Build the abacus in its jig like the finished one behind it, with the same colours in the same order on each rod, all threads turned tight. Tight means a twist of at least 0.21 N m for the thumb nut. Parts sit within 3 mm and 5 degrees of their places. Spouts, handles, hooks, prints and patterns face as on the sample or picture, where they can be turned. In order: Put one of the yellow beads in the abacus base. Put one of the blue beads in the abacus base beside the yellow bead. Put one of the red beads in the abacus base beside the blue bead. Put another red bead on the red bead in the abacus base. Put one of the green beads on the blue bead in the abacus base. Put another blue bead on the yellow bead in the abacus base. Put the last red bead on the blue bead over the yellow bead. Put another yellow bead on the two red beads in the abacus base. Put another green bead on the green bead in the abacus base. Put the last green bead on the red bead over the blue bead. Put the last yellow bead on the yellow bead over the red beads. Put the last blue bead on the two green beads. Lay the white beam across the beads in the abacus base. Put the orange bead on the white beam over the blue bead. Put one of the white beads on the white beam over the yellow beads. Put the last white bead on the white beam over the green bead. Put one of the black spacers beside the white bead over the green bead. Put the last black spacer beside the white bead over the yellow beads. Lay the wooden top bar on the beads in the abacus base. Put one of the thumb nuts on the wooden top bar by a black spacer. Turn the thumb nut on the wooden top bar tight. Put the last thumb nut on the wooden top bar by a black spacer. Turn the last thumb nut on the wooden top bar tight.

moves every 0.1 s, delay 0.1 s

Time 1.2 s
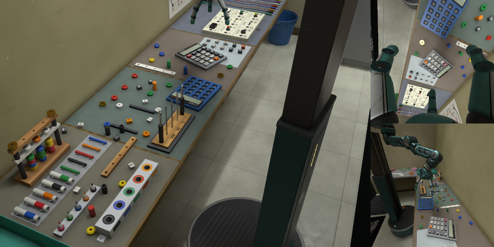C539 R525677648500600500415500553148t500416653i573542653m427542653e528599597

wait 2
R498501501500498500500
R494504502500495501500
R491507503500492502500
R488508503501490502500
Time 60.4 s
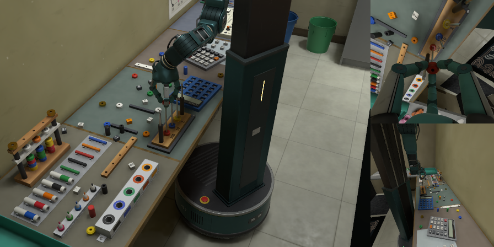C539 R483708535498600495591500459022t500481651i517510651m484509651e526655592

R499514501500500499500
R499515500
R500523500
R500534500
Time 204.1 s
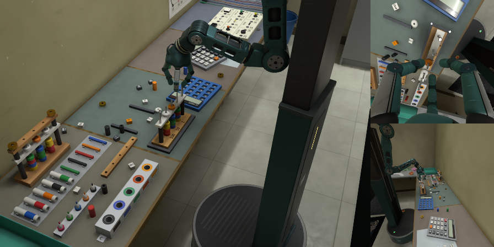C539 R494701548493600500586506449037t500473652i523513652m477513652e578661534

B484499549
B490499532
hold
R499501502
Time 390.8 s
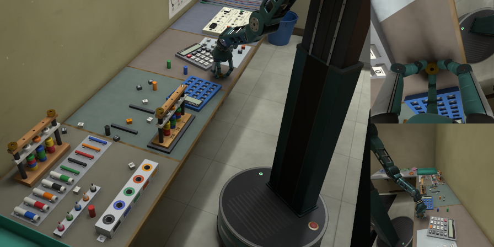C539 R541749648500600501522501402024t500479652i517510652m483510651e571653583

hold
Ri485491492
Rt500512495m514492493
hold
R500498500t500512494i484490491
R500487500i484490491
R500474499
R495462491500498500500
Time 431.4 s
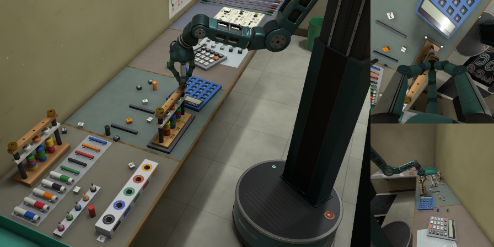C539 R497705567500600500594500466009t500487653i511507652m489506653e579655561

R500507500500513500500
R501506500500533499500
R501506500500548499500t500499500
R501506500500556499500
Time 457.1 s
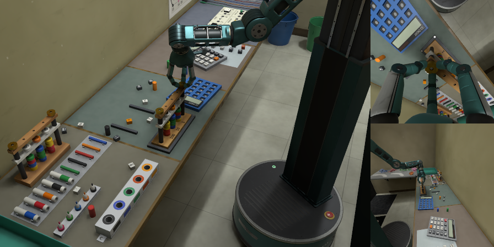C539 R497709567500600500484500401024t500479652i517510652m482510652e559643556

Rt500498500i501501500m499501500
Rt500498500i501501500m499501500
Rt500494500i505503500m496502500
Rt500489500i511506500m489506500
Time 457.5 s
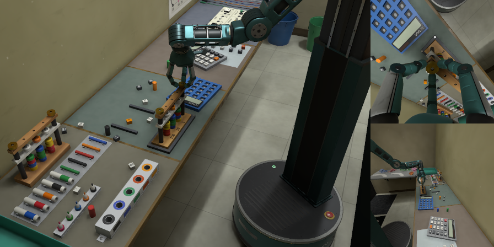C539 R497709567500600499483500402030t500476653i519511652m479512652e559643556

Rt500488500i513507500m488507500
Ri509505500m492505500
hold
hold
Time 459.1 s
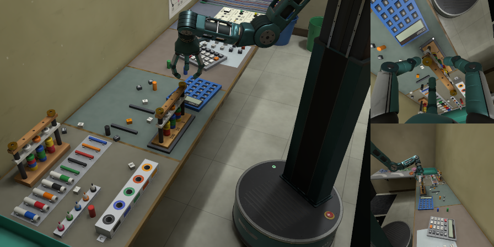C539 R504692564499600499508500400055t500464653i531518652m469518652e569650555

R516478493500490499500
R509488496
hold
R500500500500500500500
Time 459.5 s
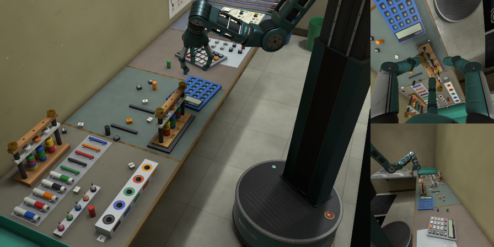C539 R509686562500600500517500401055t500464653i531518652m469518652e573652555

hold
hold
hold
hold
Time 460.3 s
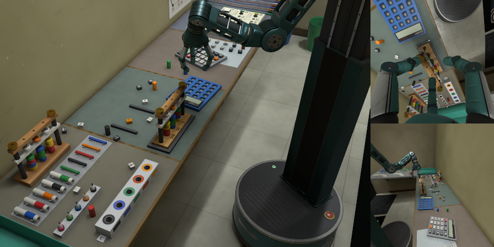C539 R509686563500600500517500401055t500464653i531518652m469518652e573652555

hold
hold
hold
hold
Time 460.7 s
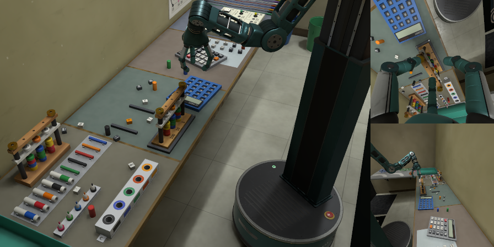C539 R509686563500600500517500401055t500464653i531518652m469518652e573652555

done
